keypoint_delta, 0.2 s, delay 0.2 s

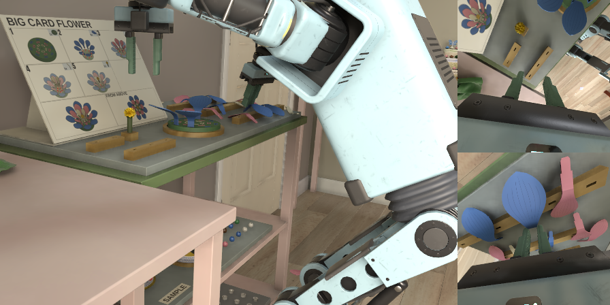R 71 220 1502, -27 93 24, -67 0 -74, 15. L -170 94 1031, 1 100 0, 100 -1 -10, 40. Base. Camera 1085, 1 25 97, 100 -5 0

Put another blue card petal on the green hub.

R500475500497501496503501503 L500500500 B500500500
